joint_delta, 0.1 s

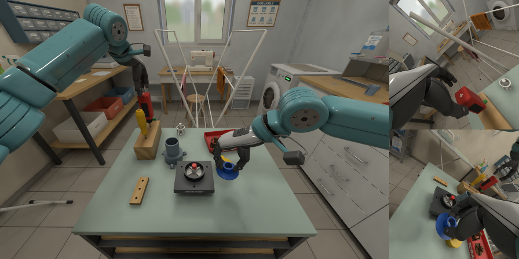R joints 109 49 -86 119 93 -58 7, 463 -97 970, 0 0 -100, 42 91 0, 23, tips 16 27 124, 24 65 125, 6 64 125. L joints 112 20 -66 53 58 -84 32, 723 200 1106, 5 1 -100, -100 -6 -5, 64, tips 15 -7 125, 24 -87 126, 6 -86 126. Torso joints 213. Base. Head 0 35. Camera 197 0 1283, 82 0 -57, 0 -100 0

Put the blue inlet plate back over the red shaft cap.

R531400512448498481560485t500509498i500497499m500495499 L500500500500500500500501t500500500i500500500m500500500 B500500500
